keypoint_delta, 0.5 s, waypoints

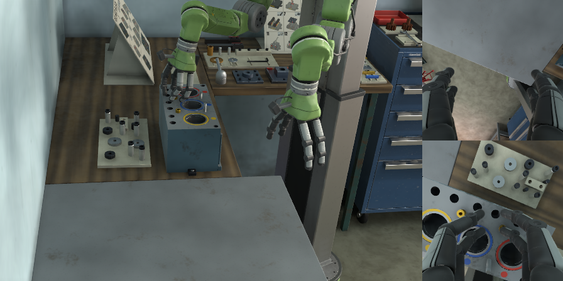R -67 840 1686, -21 97 -13, -52 0 85, 26, tips 18 -21 146, 18 21 146, -18 20 146, -18 -21 147. L 240 726 1215, 0 100 0, -52 0 85, 126, tips 18 74 147, 18 -74 147, -18 -74 147, -18 74 147. Base. Camera 1017, 3 51 86, 100 -6 0

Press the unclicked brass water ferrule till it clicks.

R501518501499500504503500496t500500500i500500500m500502501r500500500 L500500500 B500500500
